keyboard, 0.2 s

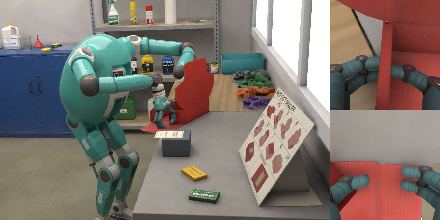R -12 643 1767, 23 97 -9, -58 7 -81, 45, tips 0 -32 129, 12 31 130, -12 30 130. L 177 644 2027, 51 80 -33, -59 5 -80, 4, tips 0 12 129, 12 -10 129, -12 -9 131. Base. Camera 1463, -1 30 95, 100 4 0

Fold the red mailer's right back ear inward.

R> d5 r2 w23 k5 l6 thumb 0 -1 0 L> x4
